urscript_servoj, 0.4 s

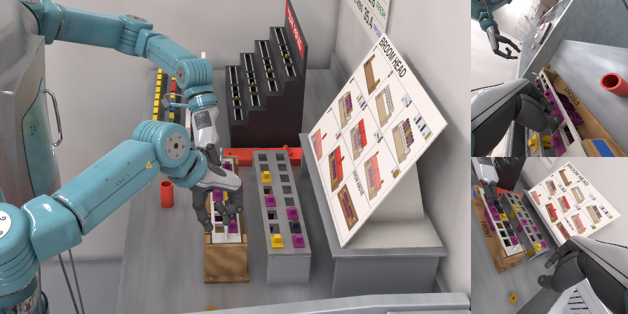R joints 71 66 -60 118 69 -66 24, 490 -263 203, 0 0 -100, 90 43 0, 9, tips 15 30 124, 16 64 125, 6 44 74. L joints 70 38 -76 102 76 -49 -35, 494 60 104, 30 -5 -95, -2 100 -5, 3, tips 15 -35 124, 16 -61 126, 7 -45 63. Torso joints 321. Base. Camera 461 -1185 899, 5 85 -52, 100 -5 2
servoj([1.2380, 1.1602, -1.0422, 2.0561, 1.2097, -1.1531, 0.4243]) # right
rq_move(230) # right
set_thumb([0.015, 0.030, 0.124]) # right
set_index([0.016, 0.064, 0.125]) # right
set_middle([0.006, 0.044, 0.074]) # right
servoj([1.2245, 0.6673, -1.3285, 1.7873, 1.3269, -0.8492, -0.6170]) # left
rq_move(247) # left
set_thumb([0.015, -0.035, 0.124]) # left
set_index([0.016, -0.061, 0.126]) # left
set_middle([0.007, -0.045, 0.063]) # left
set_torso([0.321])
set_base([0.000, 0.000, 0.0000])

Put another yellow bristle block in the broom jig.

servoj([1.2379, 1.1597, -1.0424, 2.0548, 1.2099, -1.1527, 0.4234]) # right
rq_move(231) # right
set_thumb([0.015, 0.029, 0.124]) # right
set_index([0.015, 0.064, 0.125]) # right
set_middle([0.006, 0.043, 0.074]) # right
servoj([1.2879, 0.6399, -1.2952, 1.7360, 1.3935, -0.9109, -0.6488]) # left
rq_move(233) # left
set_thumb([0.015, -0.030, 0.124]) # left
set_index([0.015, -0.064, 0.126]) # left
set_middle([0.007, -0.044, 0.068]) # left
